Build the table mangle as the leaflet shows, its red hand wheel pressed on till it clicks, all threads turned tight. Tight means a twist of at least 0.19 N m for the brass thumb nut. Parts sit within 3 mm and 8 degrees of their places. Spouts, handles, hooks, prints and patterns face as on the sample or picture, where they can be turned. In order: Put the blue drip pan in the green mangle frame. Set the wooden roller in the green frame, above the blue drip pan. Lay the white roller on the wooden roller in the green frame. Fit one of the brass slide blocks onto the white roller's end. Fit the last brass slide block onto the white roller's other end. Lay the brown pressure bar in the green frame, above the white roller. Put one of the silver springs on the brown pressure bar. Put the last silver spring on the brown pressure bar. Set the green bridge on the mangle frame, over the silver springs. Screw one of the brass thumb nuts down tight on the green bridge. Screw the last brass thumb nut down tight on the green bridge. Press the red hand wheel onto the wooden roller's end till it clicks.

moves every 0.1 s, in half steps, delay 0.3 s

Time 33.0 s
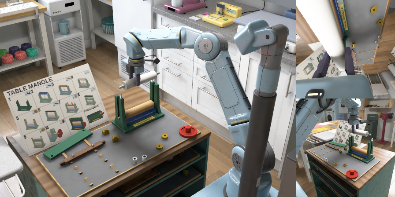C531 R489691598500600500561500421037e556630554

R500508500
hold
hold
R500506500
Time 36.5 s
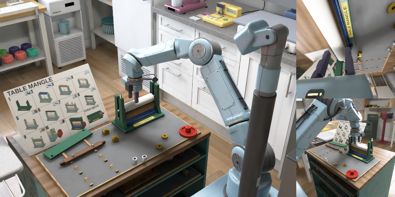C531 R490712597499600502547502412039e557631556

R473524443503578506500
R447534453503580506500
R429536460503580508500
R414540462503580508500
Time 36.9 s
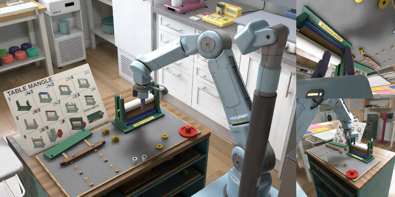C531 R495713584498600506499505400039e558624547

R408542465503578508500
R408544467503578510500
R417542470503572510500e426540479
R440536479501558508500
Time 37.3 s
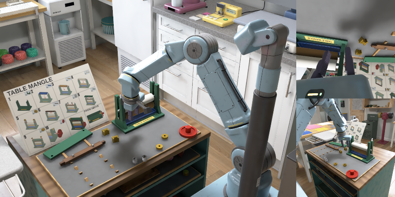C531 R480720575496600509443505418039e544626541

R462528488501540506500
R483514494501520504500
hold
hold
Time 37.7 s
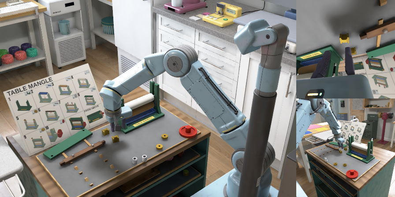C531 R463729569496599512410501457039e528635537

R500500500500500500500
hold
R500502500
R502516500
